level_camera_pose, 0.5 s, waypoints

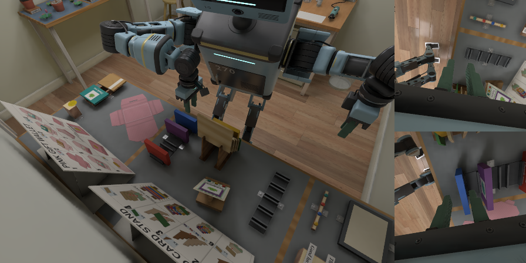R -45 622 607, 0 100 -1, -58 0 -82, 32. L 404 485 370, 0 100 0, -58 0 -81, 22. Base. Camera 785, -2 79 61, 100 3 0
R489656402500600499442500418032 L601621342500600500442500419022 B500500500

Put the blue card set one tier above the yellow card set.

R482666406500600500441500419032
